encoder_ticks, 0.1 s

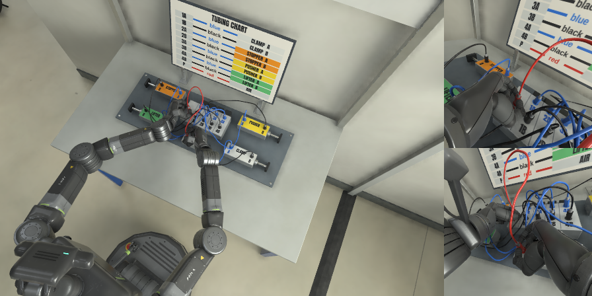R joints 77 4 -69 48 89 -39 40, 655 131 885, -21 76 -61, 98 18 -12, 0, tips 15 36 106, 19 56 108, 6 45 63, -10 43 56, -21 42 50. L joints 74 25 -69 64 16 -57 130, 773 192 887, 67 -39 -64, -50 -87 0, 2, tips 19 -34 107, 18 -57 108, 6 -46 62, -10 -43 55, -22 -42 50. Torso joints 232. Base. Camera 319 -298 2094, 29 20 -93, 57 -82 0
2921,2096,1259,2599,3058,1601,2500,0,15,36,106,19,56,108,6,45,63,-10,43,56,-21,42,50,2891,2329,1257,2778,2228,1398,3521,2,19,-34,107,18,-57,108,6,-46,62,-10,-43,55,-22,-42,50,232,0,0,2048

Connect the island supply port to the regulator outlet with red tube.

2945,2097,1217,2598,3048,1592,2515,0,19,50,98,21,43,100,6,45,64,-10,43,57,-21,42,51,2894,2326,1254,2775,2238,1390,3509,0,19,-49,99,22,-43,100,6,-45,63,-10,-43,56,-22,-42,51,232,0,0,2048
